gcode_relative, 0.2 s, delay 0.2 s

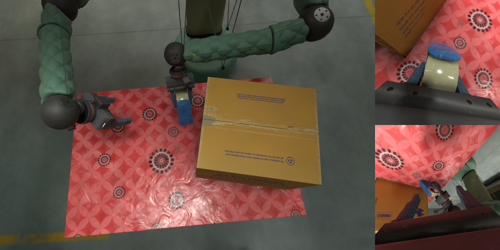R 849 -438 957, -33 47 -82, -82 -58 0, 90. L 761 -222 788, 57 5 -82, 9 -100 0, 57. Camera 1164 -222 1638, -33 1 -94, 9 100 -2

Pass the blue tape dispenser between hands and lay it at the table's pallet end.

T1 G91 G1 X0.3 Y-0.1 Z-0.3
T2 G91 G1 X0.4 Y-0.4 Z7.7 A0.0 B0.0 C0.0 S46.8
